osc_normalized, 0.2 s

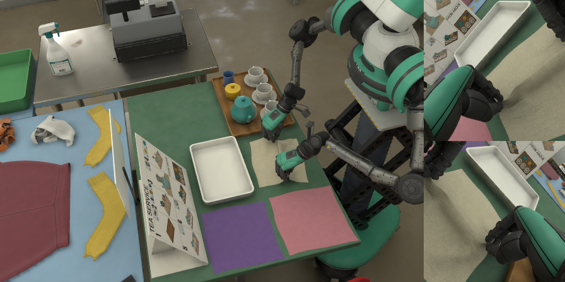R 372 -86 39, 0 1 -100, 96 26 0, 0, tips 15 34 123, 23 46 124, 4 46 124, -13 46 122, -28 49 110. L 382 90 40, 1 1 -100, -97 26 -1, 0, tips 15 -35 124, 22 -47 124, 4 -46 125, -12 -47 122, -28 -49 110. Base. Camera 778 996 1282, -10 -67 -73, -97 22 -7

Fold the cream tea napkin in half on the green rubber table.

[0.000, 0.000, 0.032, 0.000, 0.000, 0.000, 1.00, 0.000, 0.000, 0.000, 0.000, 0.000, 0.000, 0.000, 0.000, 0.000, 0.000, 0.000, 0.000, 0.000, 0.000, 0.000, 0.000, -0.001, 0.033, 0.000, 0.000, 0.000, 1.00, 0.000, 0.000, 0.000, 0.000, 0.000, 0.000, 0.000, 0.000, 0.000, 0.000, 0.000, 0.000, 0.000, 0.000, 0.000, 0.000, 0.000, 0.000]
